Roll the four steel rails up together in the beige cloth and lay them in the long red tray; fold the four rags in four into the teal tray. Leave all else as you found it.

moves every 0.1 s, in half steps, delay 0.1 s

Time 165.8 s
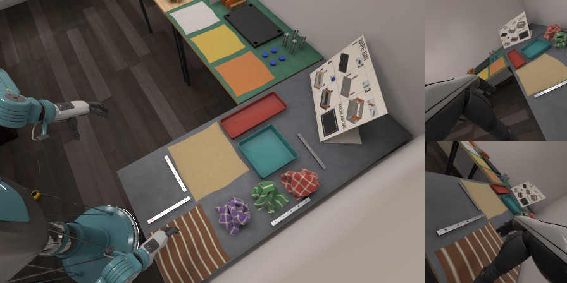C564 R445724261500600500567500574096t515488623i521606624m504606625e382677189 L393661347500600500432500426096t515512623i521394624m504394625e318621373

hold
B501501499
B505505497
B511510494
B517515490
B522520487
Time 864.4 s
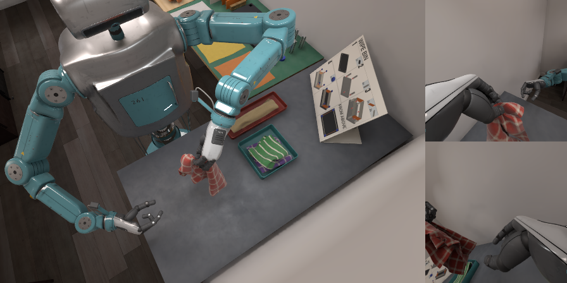C564 R443700287576514564565499424017t515524624i515569625m507543574e335678316 L483656315453588495496503600000t516459623i521445625m504447624e544619403

hold
hold
hold
hold
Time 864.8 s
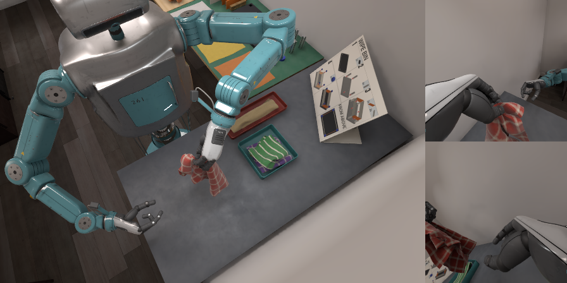C564 R443700287576514564565499424017t515524624i515569625m507543574e335678316 L483656315453588495496503600000t516459623i521445625m504447624e544619403

hold
hold
hold
hold
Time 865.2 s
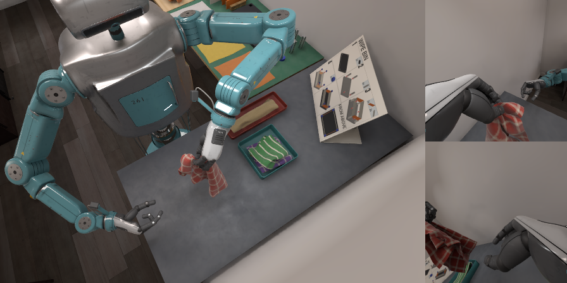C564 R443700287576514564565499424017t515524624i515569625m507543574e335678316 L483656315453588495496503600000t516459623i521445625m504447624e544619403

hold
hold
hold
hold
hold
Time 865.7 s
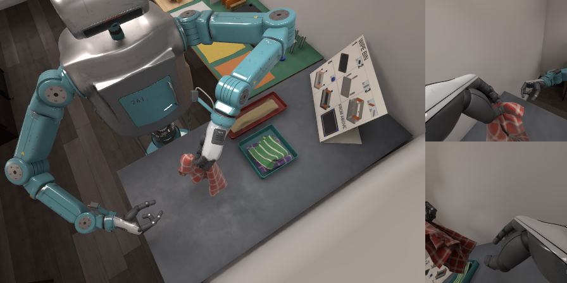C564 R443700287576514564565499424017t515524624i515569625m507543574e335678316 L483656315453588495496503600000t516459623i521445625m504447624e544619403

hold
hold
hold
R504496505501502498500 L502500501500490500500
R508494510501506498500 L503500502500480500500
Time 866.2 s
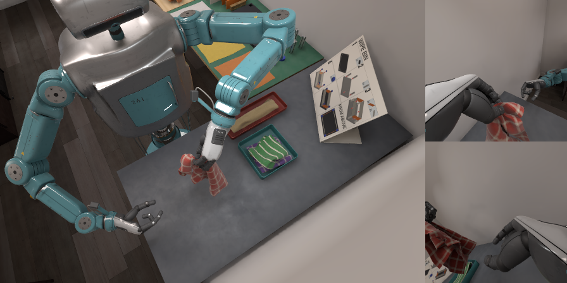C564 R443700287576513564564499423017t515524624i515569625m507543574e335678316 L483656315453588494493503600000t516459623i521445625m504447624e544619404

R511492512501506498500e497512512 L503500502500476500500
R511492512501506498500e498514515 L503500502500474500500
R511494512501506498500e499512513 L503500502498474499500
R510492511501506498500e498510511 L503500502500474500500
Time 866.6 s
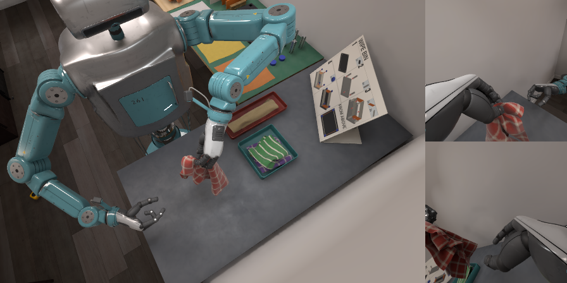C564 R445699289579512560561499421017t515524624i515569625m507543574e335680318 L484655315455588486477503597000t516459623i521445625m504447624e543616405

R511492512502506497500e498510511 L503500502500474500500
R511492512502506497500e498510511 L503500502500476500500
R511492512501506498500e500510512 L503500502500476500500
R510494511501508498500 L503500502500474500500
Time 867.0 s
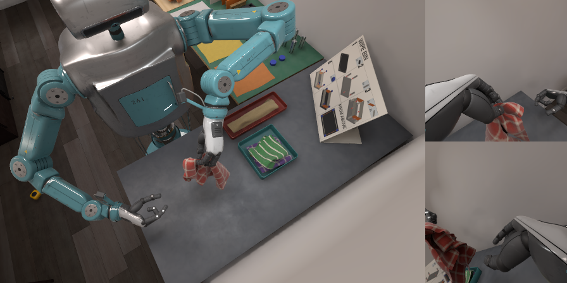C564 R448697292582510557557499418017t515524624i515569625m507543574e334683321 L485656315459588477457503590000t515459623i521445625m504447624e542613404

R510492511501508498500t500504499i500496499m500500499 L503500502500474500500
R511492512501506498500t500501500i500499500m499500500 L503500502500476500500
R511494512501506498500t500503500i500497500e501510510 L502500501501476498500e488482485
R511494512502506497500t500499501i500501501e503512511 L502500501501474498500
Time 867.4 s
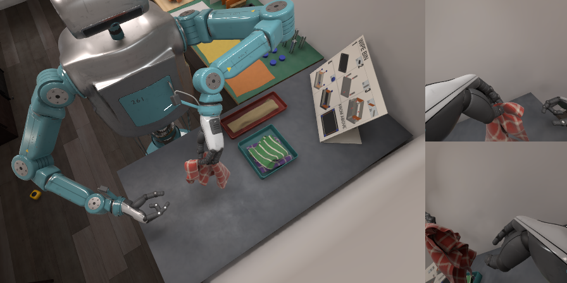C564 R451695294585508552553499415014t515526624i515568625m506543574e334684323 L486656315464588470441503581000t515458622i521446625m504447624e541611402

R510492511502506497500t500503500i500497500e500508507 L503500502500474500500
R511492512501506498500t500499500i500501500e500504504 L503500502500474500500
R511492512501506498500 L502500501500476500500
R511492512501506498500i500501500 L501500503500476500500t503480491
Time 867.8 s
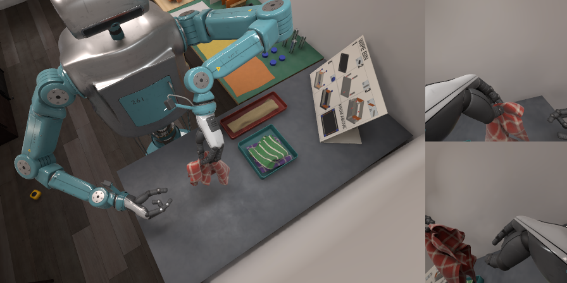C564 R453693297587506548548499413014t515527624i516568625m506543574e334685324 L486656315470588463427503568000t515458622i521446625m504447624e538608398

R510494514501506498500 L501500503501474498500
R510492511501506498500 L503498502501474498500
R510494511504506498500 L502500501500476500500
R511492512501506498500 L502500501500476500500
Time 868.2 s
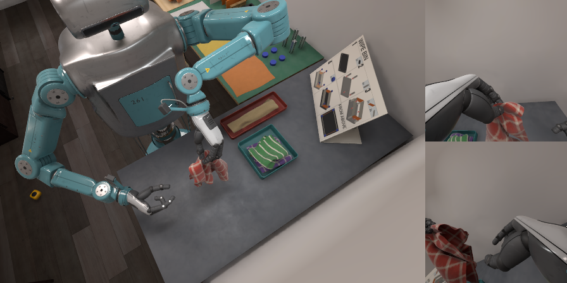C564 R455692299590504544544500410015t515526624i516568625m506543574e335686324 L487656316478588459415503553000t515458622i521446625m504447624e534606393

R511492512501506498500 L503500499500474500500e476482478
R510492511501506498500 L503500499500476500500
L502500501500486500500
hold
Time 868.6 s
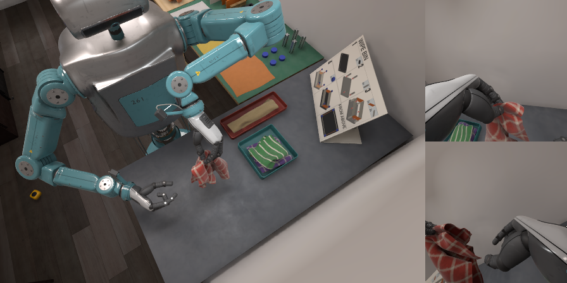C564 R457690301591503541541500409015t515526624i516568625m506543574e335686323 L488655316484588455408503539000t515458622i521446625m504447624e530604390

hold
R500500500
hold
hold
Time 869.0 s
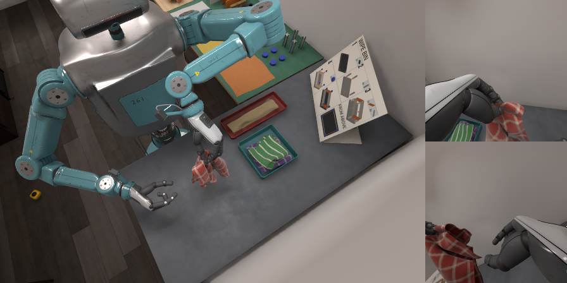C564 R457690301591503541541500409015t515526624i516568625m506543574e335686323 L488655316484588455408503539000t515458622i521446625m504447624e530603390

R502500501
hold
hold
hold
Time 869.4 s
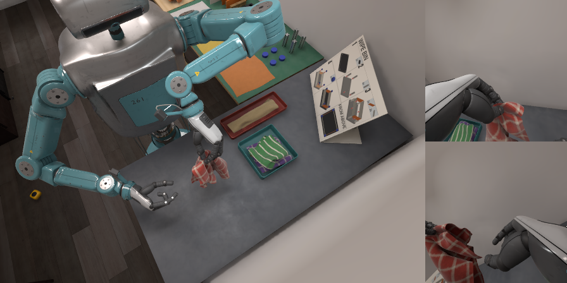C564 R458690301591503541541500409015t515526624i516568625m506543574e335686323 L488656316484588456408503539000t515458622i521446625m504447624e530603390

hold
hold
hold
hold
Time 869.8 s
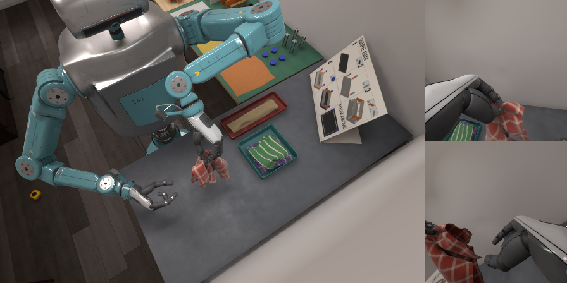C564 R458690301591503541541500409015t515526624i516568625m506543574e335686323 L488656316484588456408503539000t515458622i521446625m504447624e530603390

hold
hold
hold
hold
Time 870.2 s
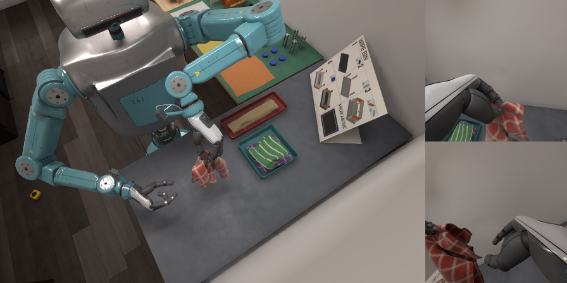C564 R458690301591503541541500409015t515526624i516568625m506543574e335686323 L488656316484588456408503539000t515458622i521446625m504447624e530604390

hold
hold
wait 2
R515498507t500502500i499498500
R528496513t500506499i500494499m500500498
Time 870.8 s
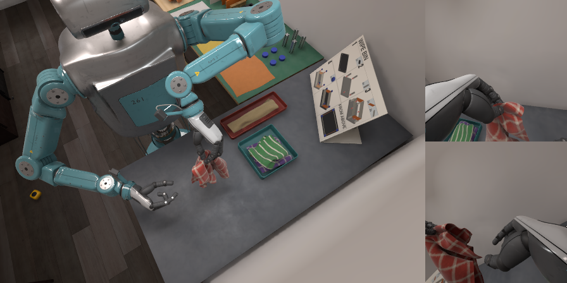C564 R459690302591503541541500409014t515526624i516568625m506543574e336686323 L488655316484588456408503539000t515458622i521446625m504447624e530604390

R535496515t500502500i500498500m500501500
R535496515t500499500i500501500
R534498514i499502500m500500502
R534498514
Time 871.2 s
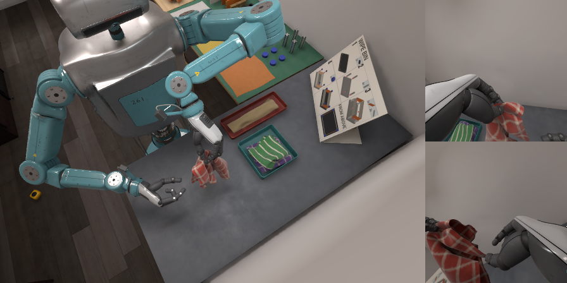C564 R466689305591503541541500409013t515527624i515567625m506544574e342685318 L488656316484588456408503539000t515458622i521446625m504447624e530603389

R533498516
R533498516
R533500516
R531500515
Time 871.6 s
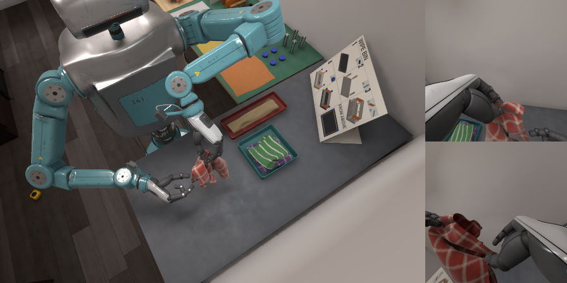C564 R473689308591503541541500409013t515527624i515566625m506543575e349686315 L488656316484588456408503539000t515458622i521446625m504447624e530603389

R520500510
hold
hold
hold
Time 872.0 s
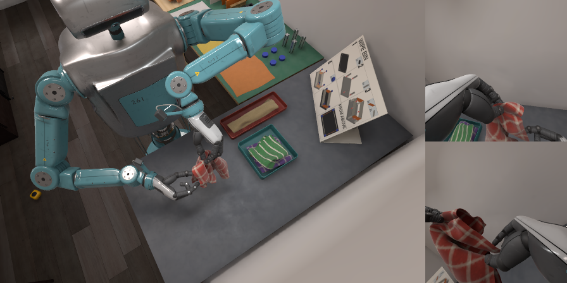C564 R476689309591503541541500409013t515527624i515566625m506543575e351686315 L488656316484588456408503539000t515458622i521446625m504447624e530603390

hold
hold
hold
hold
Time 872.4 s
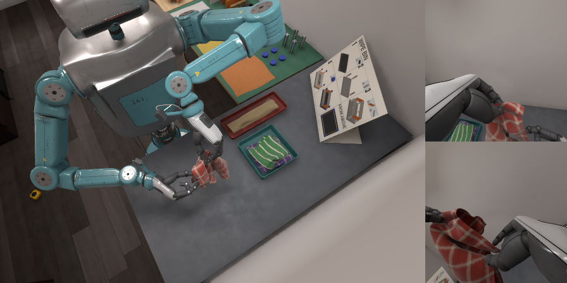C564 R476689309591503541541500409013t515527624i515566625m506543575e351686315 L488656316484588456408503539000t515458622i521446625m504447624e530604390

hold
hold
hold
hold
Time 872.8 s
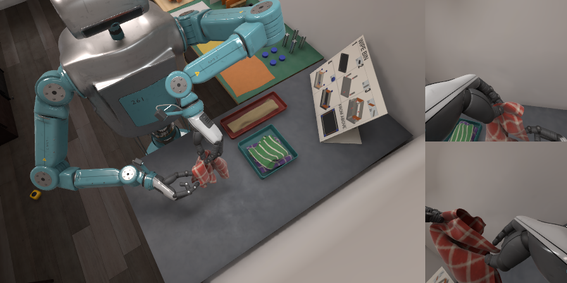C564 R476689309591503541541500409013t515527624i515566625m506543575e351686315 L488656316484588456408503539000t515458622i521446625m504447624e530604390

hold
R501500498
R503500499t501506499i501495499m500500499
Rt500502500i500499500m500501500
R503500499t500504500i500497500
Rt500502501i500498501
